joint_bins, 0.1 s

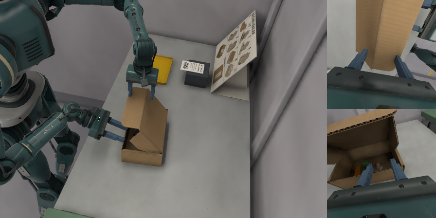R joints 1 24 -58 115 -49 -67 74, 409 -84 104, 92 -3 -39, -4 -100 0, 48. L joints 87 19 -95 90 88 -84 -20, 460 30 210, -1 -1 -100, -100 3 1, 72. Torso joints 494. Base. Camera 552 -803 1016, 0 69 -72, 99 9 8

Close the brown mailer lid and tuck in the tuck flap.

128 127 128 127 128 128 128 110 128 128 128 128 128 128 128 167 128 128 128 128
